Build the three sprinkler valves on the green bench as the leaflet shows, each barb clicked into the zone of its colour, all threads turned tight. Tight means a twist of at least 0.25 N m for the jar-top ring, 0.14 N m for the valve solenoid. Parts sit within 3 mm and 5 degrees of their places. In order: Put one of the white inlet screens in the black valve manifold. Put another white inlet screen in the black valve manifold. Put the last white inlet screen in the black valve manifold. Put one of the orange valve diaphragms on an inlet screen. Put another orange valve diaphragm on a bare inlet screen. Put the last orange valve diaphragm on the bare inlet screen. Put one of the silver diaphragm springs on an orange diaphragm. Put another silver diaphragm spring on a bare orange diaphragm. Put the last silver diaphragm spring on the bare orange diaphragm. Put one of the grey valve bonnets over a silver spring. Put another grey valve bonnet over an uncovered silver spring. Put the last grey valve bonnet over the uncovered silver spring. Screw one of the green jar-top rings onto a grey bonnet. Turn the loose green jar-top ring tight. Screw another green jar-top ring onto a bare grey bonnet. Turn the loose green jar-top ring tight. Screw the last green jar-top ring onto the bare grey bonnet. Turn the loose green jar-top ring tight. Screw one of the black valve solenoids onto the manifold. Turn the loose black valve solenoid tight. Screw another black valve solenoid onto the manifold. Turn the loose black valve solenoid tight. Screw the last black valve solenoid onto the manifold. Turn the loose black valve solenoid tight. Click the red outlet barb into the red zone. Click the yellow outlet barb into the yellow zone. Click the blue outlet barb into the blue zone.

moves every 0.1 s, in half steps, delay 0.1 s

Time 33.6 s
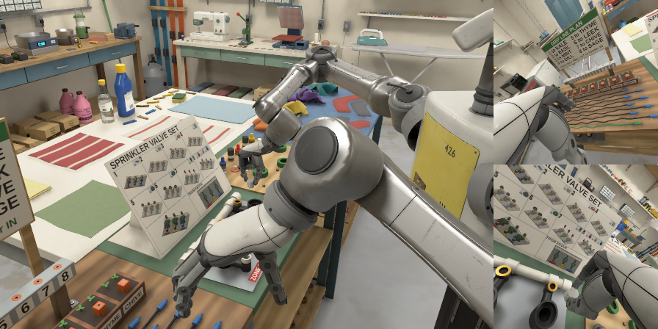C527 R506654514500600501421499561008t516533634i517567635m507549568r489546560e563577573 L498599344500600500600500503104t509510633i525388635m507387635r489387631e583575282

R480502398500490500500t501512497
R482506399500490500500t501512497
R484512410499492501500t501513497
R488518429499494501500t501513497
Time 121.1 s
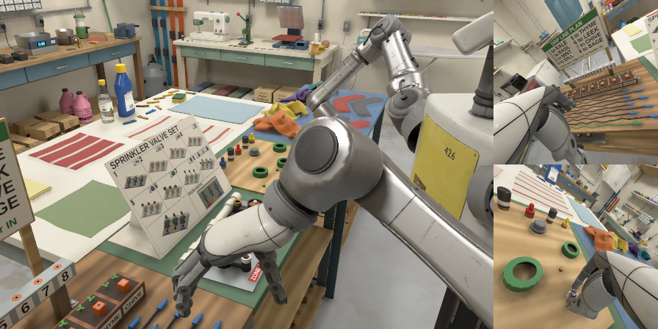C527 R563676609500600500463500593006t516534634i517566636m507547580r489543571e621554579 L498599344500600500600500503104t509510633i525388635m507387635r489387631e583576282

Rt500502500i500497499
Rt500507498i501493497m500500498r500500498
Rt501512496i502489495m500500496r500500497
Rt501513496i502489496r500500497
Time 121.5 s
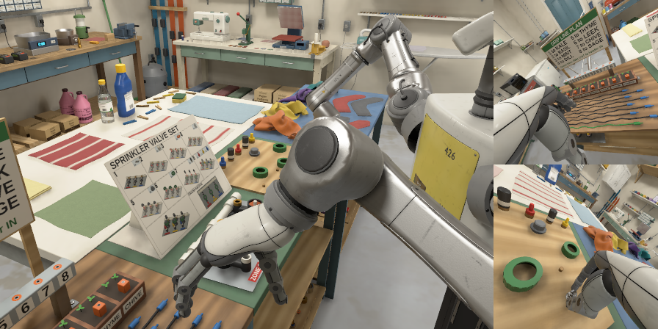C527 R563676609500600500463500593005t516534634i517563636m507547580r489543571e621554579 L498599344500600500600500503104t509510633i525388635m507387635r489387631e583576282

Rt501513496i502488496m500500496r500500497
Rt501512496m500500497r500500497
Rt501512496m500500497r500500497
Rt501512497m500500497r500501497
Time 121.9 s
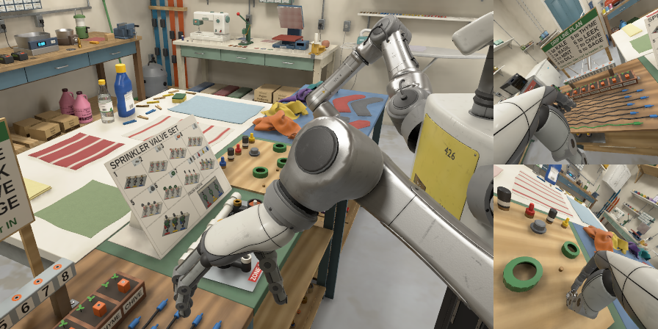C527 R563676609500600500463500593003t516535634i517563635m507547575r489543567e621554579 L498599344500600500600500503104t509510633i525388635m507387635r489387631e583576282

Rt501511497m500500497r500501497
Rt501511497m500500497r500501497
Rt501512497m500500497r500501497
R503498497
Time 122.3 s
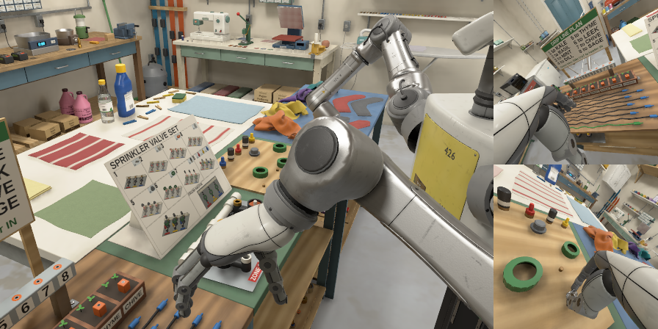C527 R563676609500600500463500593004t516535634i517563635m507547572r489544563e621554579 L498599344500600500600500503104t509510633i525388635m507387635r489387631e583576282

Rt501512496m500501497r500501498
R503498497
hold
hold
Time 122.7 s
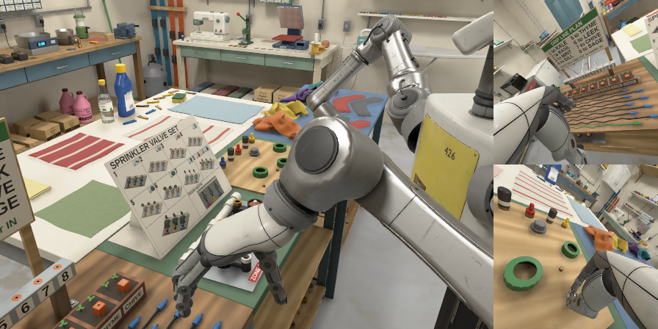C527 R563676609500600500463500593004t516535634i517563635m507548568r489546560e621554579 L498599344500600500600500503104t509510633i525388635m507387635r489387631e583576282

R500472497
R499444493
R492424477500496500500e550472480
R483416461500494500500e552474479
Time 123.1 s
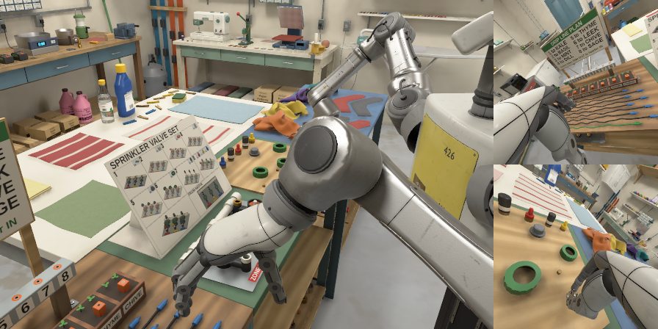C527 R563670608500600500463500593004t516535633i517563635m507548568r489546560e625551578 L498599344500600500600500503104t509510633i525388635m507387635r489387631e583576282

R472428441500492500500
R464448427500488500500
R454468417499486501500
R452484411499486501500
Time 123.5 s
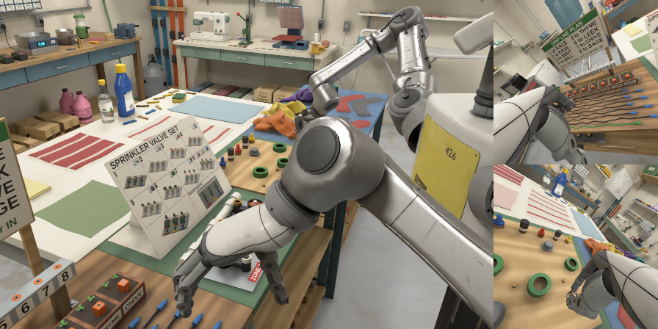C527 R555654594500600501456499590004t516535633i517563635m507548568r489546560e632547574 L498599344500600500600500503104t509510633i525388635m507387635r489387631e582576282

R454494408499486499500
R454498408499486499500
R453500410499484501500
R453500410499484501500
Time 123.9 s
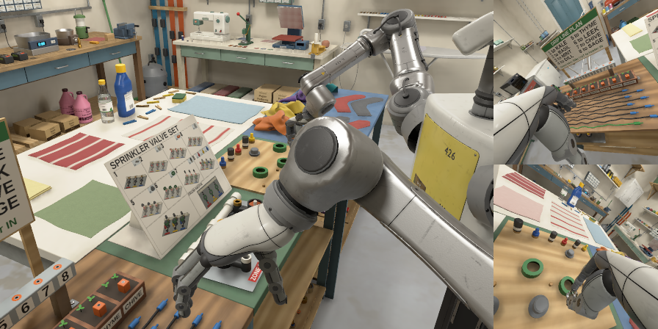C527 R546653577500600500448500585004t516535633i517563635m507548568r489546560e625550577 L498599344500600500600500503104t509510633i525388635m507387635r489387631e582576282

R454498408500486500500
R454498408500486500500
R453500410500486500500
R453500410500486500500
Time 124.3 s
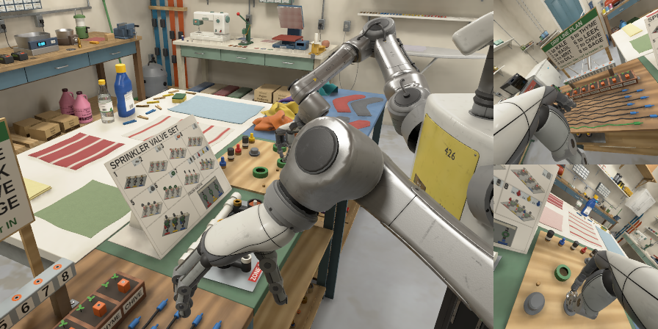C527 R535653557500600500438500579004t516535633i517563635m507548568r489546560e611556581 L498599344500600500600500503104t509510633i525388635m507387635r489387631e583576282

R453498410500486500500
R453498410499486501500e401534492
R454500408499484501500e397530482
R454500408500484500500
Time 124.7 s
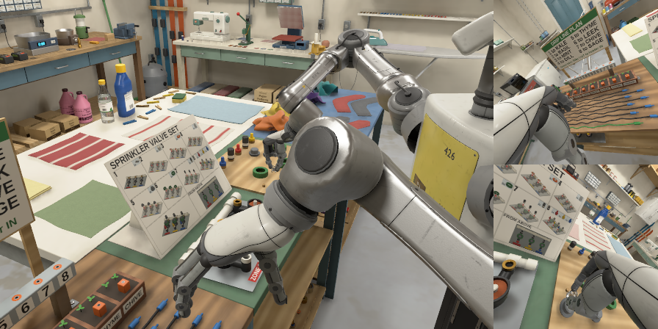C527 R525653537500600500430500572004t516535633i517563635m507548568r489546560e590565581 L498599344500600500600500503104t509510633i525388635m507387635r489387631e583576282

R454502411499486499500
R457506414500486500500
R465514425499488501500
R472522441499490501500
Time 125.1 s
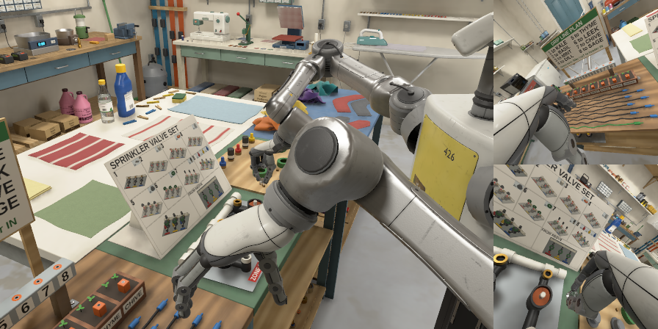C527 R514654517500600500423500563004t516535633i517563635m507548568r489546560e568572574 L498599344500600500600500503104t509510633i525388635m507387635r489387631e583576282

R484530466
R495534489
R501522499
hold
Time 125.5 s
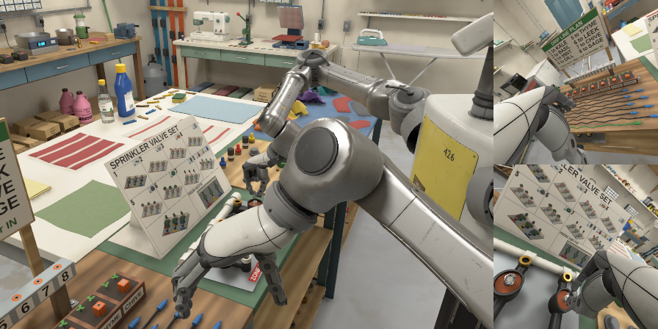C527 R510661508500600500420500560004t516535633i517563635m507548568r489546560e558579569 L498599344500600500600500503104t509510633i525388635m507387635r489387631e583576282

hold
hold
R501498501
hold
R501498504
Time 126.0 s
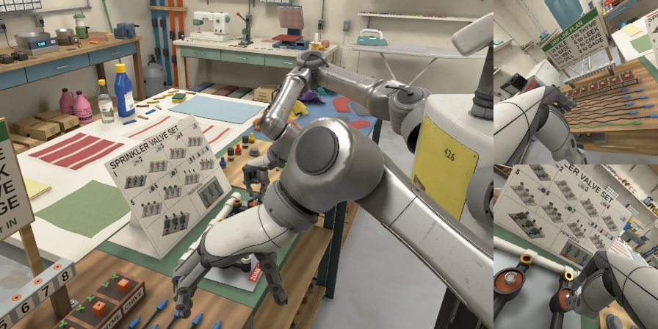C527 R510662508500600500420500560004t516535633i517563635m507548568r489546560e558579569 L498599344500600500600500503104t509510633i525388635m507387635r489387631e583576282

hold
hold
hold
R501502501
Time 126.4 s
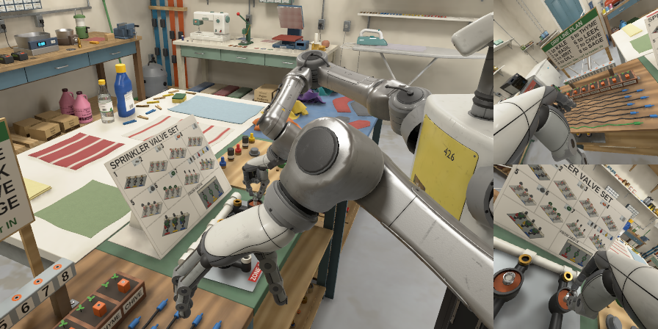C527 R510661509500600500420500560004t516535633i517563635m507548568r489546560e558579570 L498599344500600500600500503104t509510633i525388635m507387635r489387631e583576282

R501506501
R503510500
R503514500
R503516500
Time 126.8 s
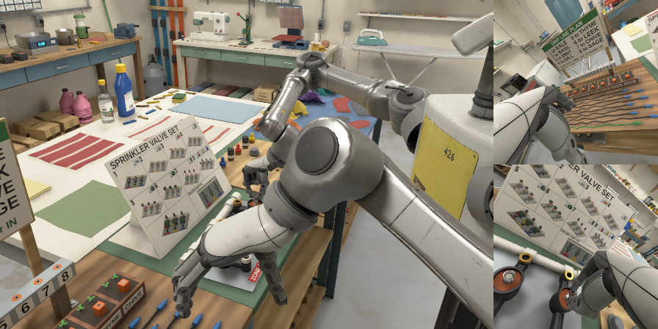C527 R510663509500600500420500560004t516535633i517563635m507548568r489546560e558580570 L498599344500600500600500503104t509510633i525388635m507387635r489387631e583576282

R500516500
R500508500
R503502500
hold
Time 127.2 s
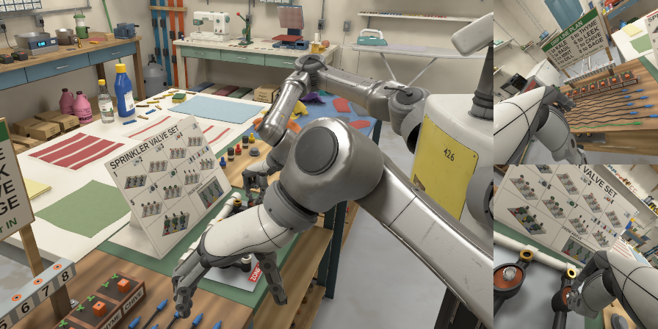C527 R509666509500600500420500560004t516535633i517563635m507548568r489546560e557582569 L498599344500600500600500503104t509510633i525388635m507387635r489387631e583576282

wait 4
R501498499
hold
hold
hold
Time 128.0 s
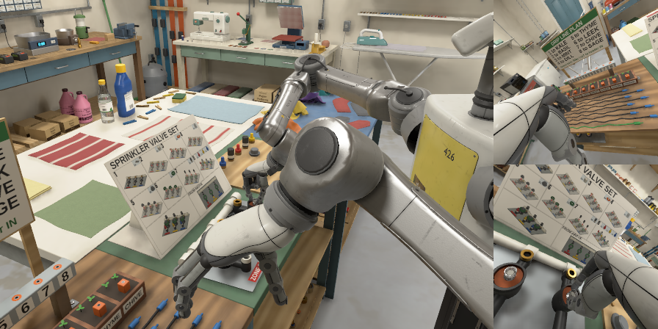C527 R510666509500600500420500560004t516535633i517563635m507548568r489546560e557582569 L498599344500600500600500503104t509510633i525388635m507387635r489387631e583576282

Rt501506498i501494498
Rt500501500i500499500
Rt500499500i500501500
hold
Rt500499500i500501500
Ri500501500
Rt499496500i499504500
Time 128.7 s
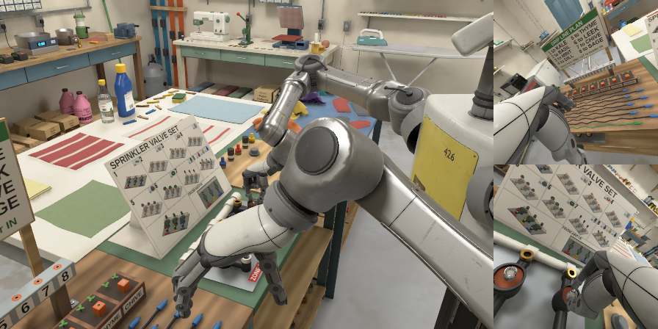C527 R510666509500600500420500560007t516533634i517565636m507548568r489546560e557582569 L498599344500600500600500503104t509510633i525388635m507387635r489387631e583576282

hold
Rm500500501r500500501
Rt500499500i500503500m500500502r500498505
Rt500501500
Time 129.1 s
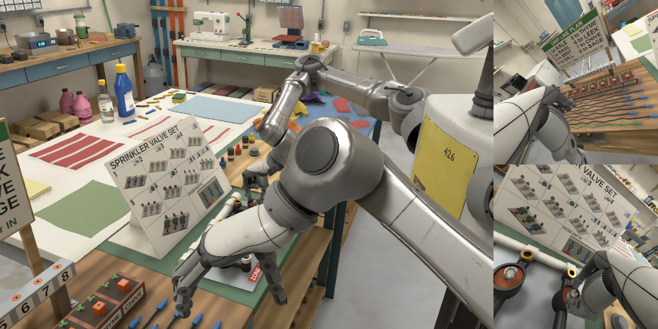C527 R510666509500600500420500560012t515530634i517568635m507548568r489546560e557582569 L498599344500600500600500503104t509510633i525388635m507387635r489387631e583576282

Ri500503500m500500502r500499504
R501490501m500500502
R501476501i499503500m500500502
R503466500m500500502r500500502
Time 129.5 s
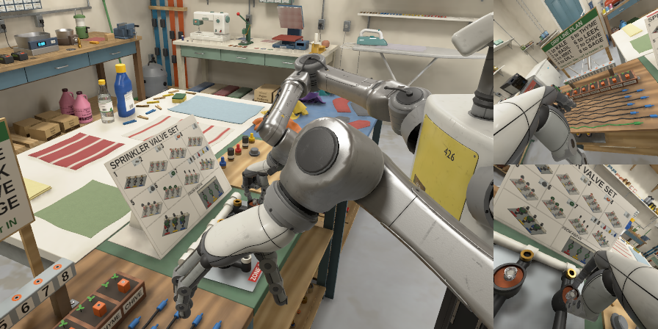C527 R510665509500600500420500560013t515531634i517571635m507548571r489544565e558581569 L498599344500600500600500503104t509510633i525388635m507387635r489387631e583576282

R503464500t500499500i499500500m499497505r500499504
R503472500i500499500m499498505r500499504
Ri500499500m499499505r500500504
Rr500500502
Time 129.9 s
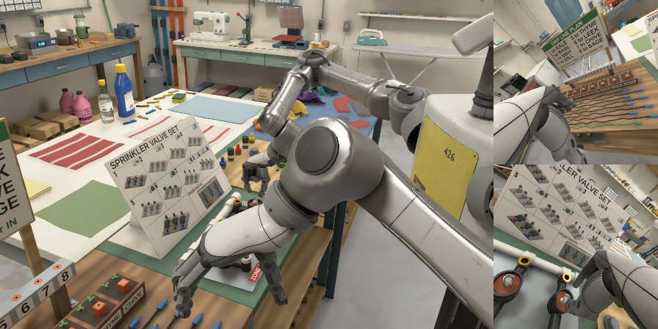C527 R510659509500600500420500560013t515530634i516572635m507546575r489543569e559578570 L498599344500600500600500503104t509510633i525388635m507387635r489387631e583576282

R500498500m500500503
Rm500500502
Rt500499501i500501501m500500503
Rt498491502i500511502m499501513
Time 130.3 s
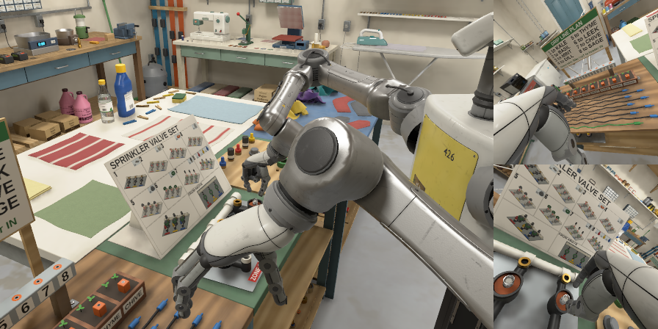C527 R510659509500600500420500560013t515530634i516572635m507546578r489543571e559578570 L498599344500600500600500503104t509510633i525388635m507387635r489387631e583576282

Rt496477502i504526502m499511534
Rt495467500i508534500m498541551
Rt495469497i506526498m500563542
Ri503514497m501556521
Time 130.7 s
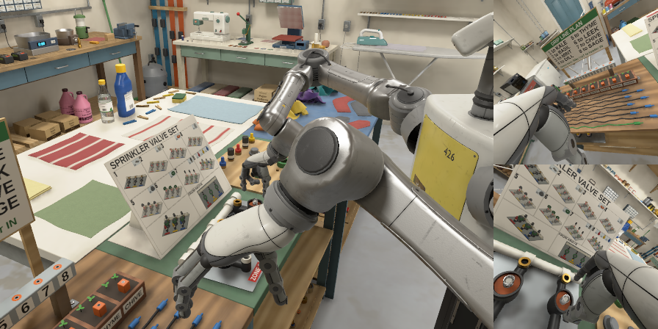C527 R510659509500600500420500560051t512509636i520597638m505556614r489543571e559578570 L498599344500600500600500503104t509510633i525388635m507387635r489387631e583576282

Ri503506499m502529503
Rm501510499
hold
R507490510t501506501i501494501m500496501 Le497496500
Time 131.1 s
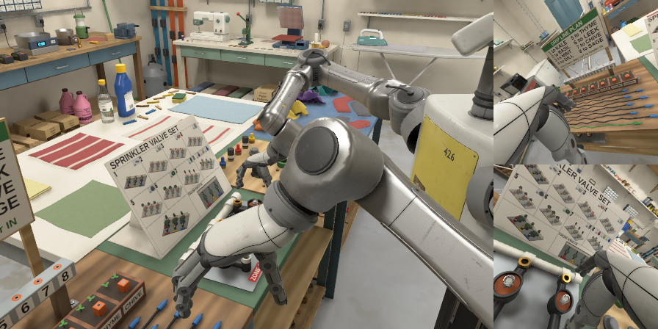C527 R510659509500600500420500560104t509490633i525612635m507611635r489543571e559578570 L498599344500600500600500503104t509510633i525388635m507387635r489387631e583576282

R516476526t501510501i500490501m500491501
R530472552500498500500t502512501i500489500m500488500
R543480575t502511500i500490500m500489500
R550488588t502510500i500490500m500490500
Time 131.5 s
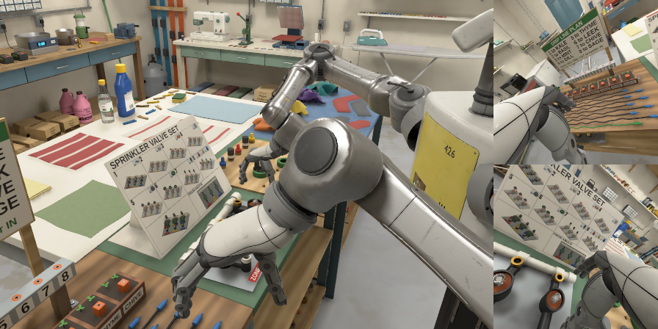C527 R513655515500600500420500559087t510499634i526602636m507603636r489543571e566572574 L498600344500600500600500503104t509510633i525388635m507387635r489387631e583575282

R551496592t502510500i500490500m500490500
R547504590500498500500t502510500i500490500m500489500
R546514586t502510500i500490500m500489500
R540526575t502510500i500490500m500489500
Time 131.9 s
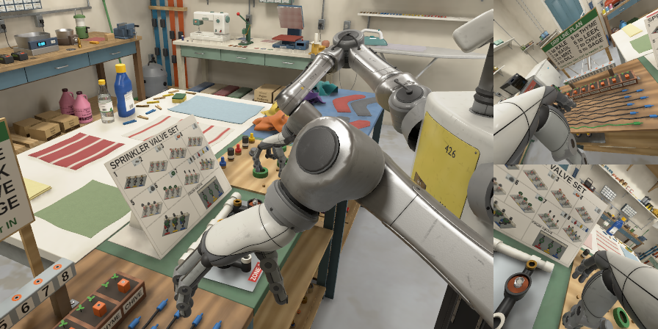C527 R523654534500600500419500558062t512512634i526590636m507590636r489543571e592564581 L498599344500600500600500503104t509510633i525388635m507387635r489387631e583575282

R531538556t500502500i500498500m500498500
R519546534t500507499i500496499m500496499r500500498
R509550516t500499500m500498500r500500501
R505538506t500502500i500497500r500500501
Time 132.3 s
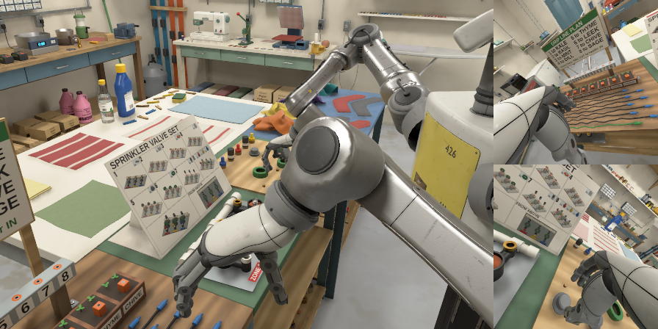C527 R530662547500600500419500558047t513519634i526583636m507583635r489543570e602561582 L498599344500600500600500503104t509510633i525388635m507387635r489387631e583576282

R504516502t500502500i500498500m500498500r500500501
Rt500501500i500500501m501500500
Rt500501500m501500500
Rm500501500
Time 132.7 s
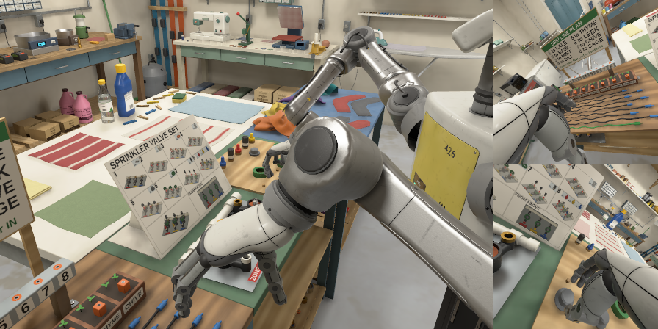C527 R530668548500600500419500558041t514522634i526579635m507579635r489543571e600563582 L498599344500600500600500503104t509510633i525388635m507387635r489387631e583576282

hold
R500500500i500500499
R500512500
R501526501501500499500
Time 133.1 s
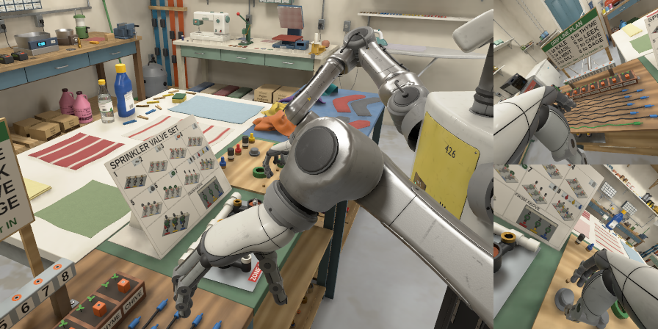C527 R530668548500600500419500558042t514522634i526580636m507580635r489543571e599563582 L498599344500600500600500503104t509510633i525388635m507387635r489387631e583576282

R501532501
R501530499
R503518500
hold
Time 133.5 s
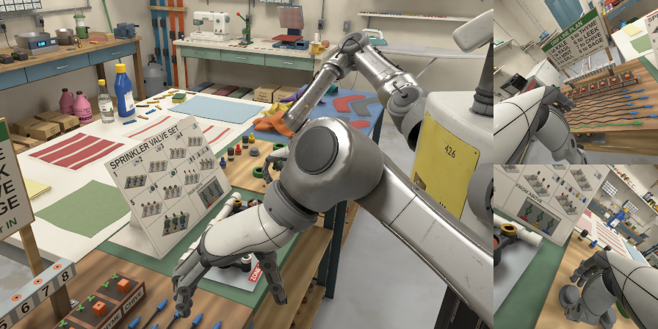C527 R530675548501600500419500558042t514522634i526580635m507580635r489543571e595568583 L498599344500600500600500503104t509510633i525388635m507387635r489387631e583576282

hold
R503498497t500501500i500499500m500498500
Rt501504500i500496500m500495500
Rm500495500
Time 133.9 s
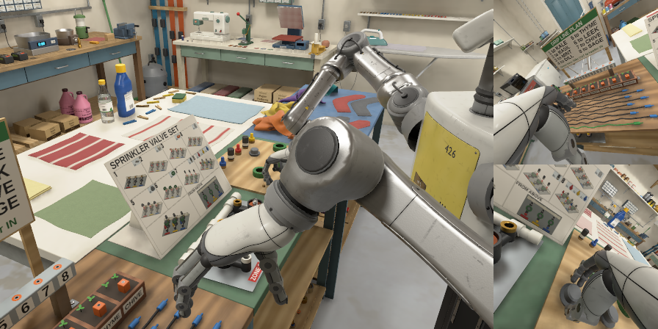C527 R530675548501600500419500558041t514522634i526580635m507580635r489543571e595568583 L498599344500600500600500503104t509510633i525388635m507387635r489387631e583576282

Rt501504500i500496500m500495500
Rt501503500i500496500m500495500
Rt500503500i500496500m500495500
Rt501503500i500496500m500495500
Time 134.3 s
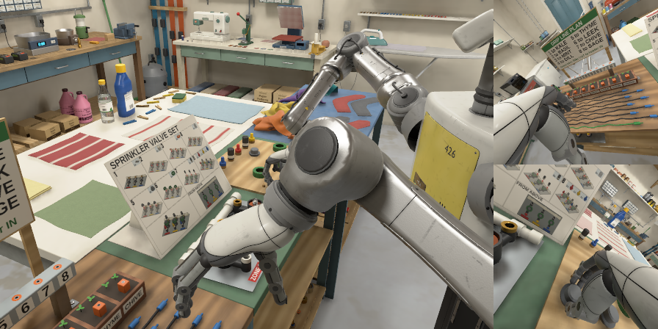C527 R530675548501600500419500558031t515526634i526575635m507574635r489543571e595568583 L498599344500600500600500503104t509510633i525388635m506387635r489387631e583576282

Rt500499500i500496500m500500499
Ri500496500m500501499
Ri500496500
Rt500505499i499500500m500497500
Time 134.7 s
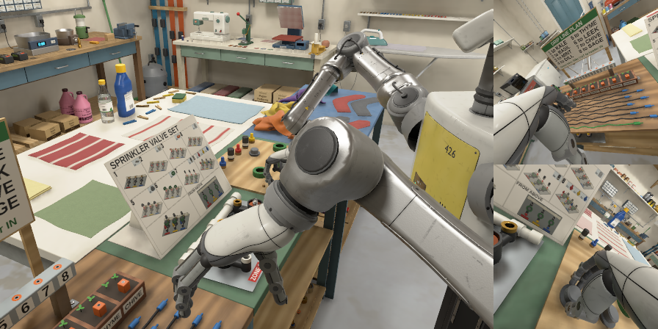C527 R530675548501600500419500558029t514526634i526570635m507572635r489543571e595568583 L498599344500600500600500503104t509510633i525388635m507387635r489387631e583576282

Rt501513498i499498499m500494499r500501498
Rt501512498r500500497
Rt501511498i500495499r500500497
Rt501511497i499494498m500494497r500500497
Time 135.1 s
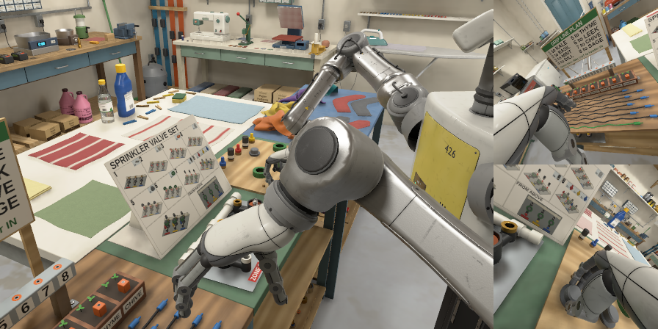C527 R530675548501600500419500558026t515528634i525571635m507571635r489544569e595568583 L498599344500600500600500503104t509510633i525388635m507387635r489387631e583576282

Rt501514497i499493498m499493497r500500497
Rt501514496r500500497
R501494499t501514497r500501497
R501468499t501514497r500501497
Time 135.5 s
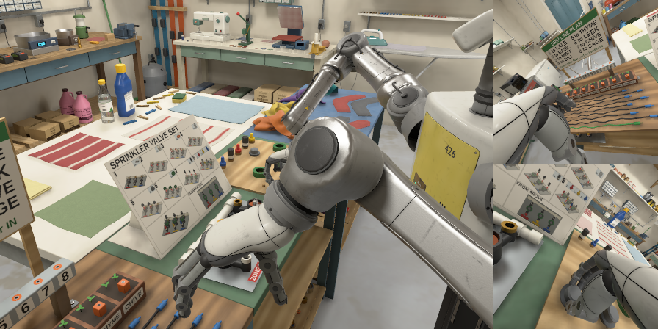C527 R530675548501600500419500558026t515528634i525570635m506571635r489544566e595568583 L498599344500600500600500503104t509510633i525388635m507387635r489387631e583576282

R499440493t500513497r500501497
R494420479t500514497r500501497
R486414461500498500500t500515496m500493498
R475424441t500517495i499492498m500492497r500501498
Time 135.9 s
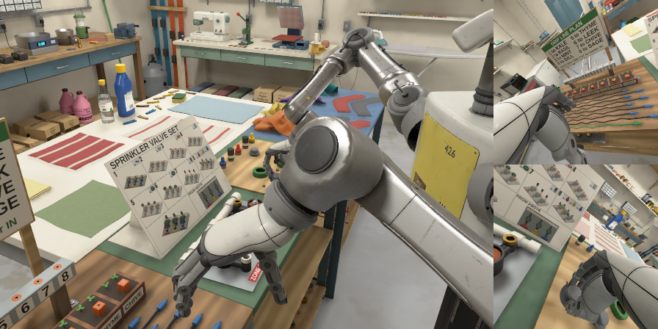C527 R529664546500600501419500558026t515528634i525570635m506571635r489545562e599563582 L498599344500600500600500503104t509510633i525388635m507387635r489387631e583576282

R465444425500498500500t501519495i499491498m500491497r500501499e438510493
R460466411t501520494m500490496e406522487
R457484405500498500500t500519494i499490497
R459494404t500519494
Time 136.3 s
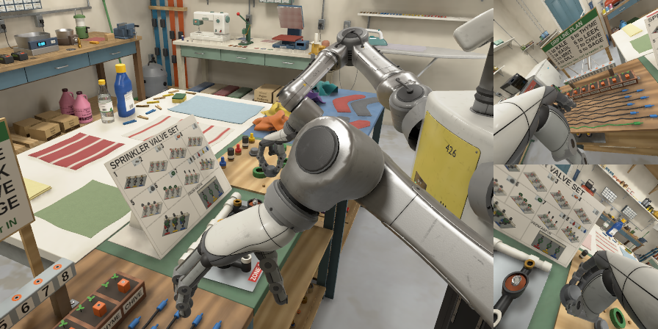C527 R522651530500600501418500557025t515529634i526570635m506571635r489546560e588564580 L498599344500600500600500503104t509510633i525388635m507387635r489387631e583575282

R459496404500496500500t500519495
R462498404t500519494i498491497
R459498404t500519494
R459500404500498500500t500519495e394526432
